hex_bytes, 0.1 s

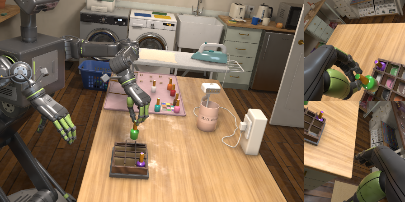R -249 569 930, 0 100 0, 97 0 -24, 96, tips 15 -12 123, 21 106 124, 4 106 125, -13 107 122, -28 104 102. L 5 592 1116, 4 100 -3, -80 5 60, 4, tips 14 -37 124, 25 -59 126, 6 -53 123, -10 -43 57, -22 -42 52. Base. Camera 1626, 4 41 91, 99 -11 0

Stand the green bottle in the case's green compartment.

8008008008008008000008008008008008008008008008008008008008008008008D47818367FD7EB86DFFF7FF80D80080080080080080080080180781A80980D80E800800800
